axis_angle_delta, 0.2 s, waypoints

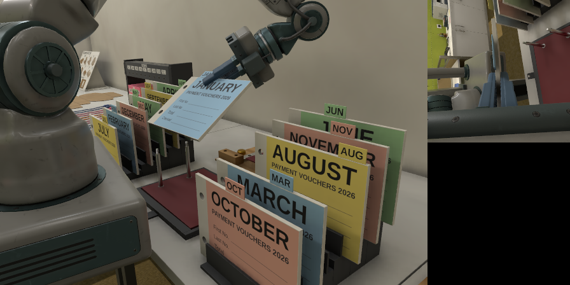R 393 118 263, -74 44 -50, 57 3 -82, 5. Base. Camera 73 -509 364, 43 85 -31, 88 -47 -5

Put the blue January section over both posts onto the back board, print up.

position: 0.4 1.5 -3.3; rotation: -0.16 0.99 -0.06 9.2; gripper: 0.0
base: 0.0 0.0 0.0
